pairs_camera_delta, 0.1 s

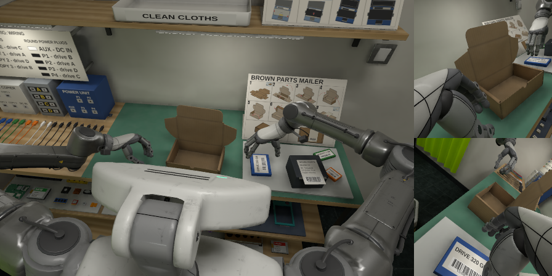R 224 68 983, 0 72 70, -100 -4 5, 102, tips 9 -8 133, 25 110 136, 7 110 136, -11 111 132. L -236 77 938, 44 70 56, -52 71 -48, 27, tips 15 -29 134, 25 -72 136, 7 -72 135, -11 -74 132. Base. Camera 1661, 0 -72 -70

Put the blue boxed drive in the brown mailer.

R: position x=-1 y=+13 z=+13 grip=-2 thumb thumb_x=+0 thumb_y=+2 thumb_z=+0 index index_x=+0 index_y=+1 index_z=+0 middle middle_x=+0 middle_y=-1 middle_z=+0 ring ring_x=+0 ring_y=+0 ring_z=+0 | L: position x=+0 y=+0 z=+0 grip=-1 thumb thumb_x=+0 thumb_y=-1 thumb_z=+0 middle middle_x=+0 middle_y=+0 middle_z=+0 ring ring_x=+0 ring_y=+0 ring_z=+0 | base forward=+0 left=+0 turn_left=+0.0
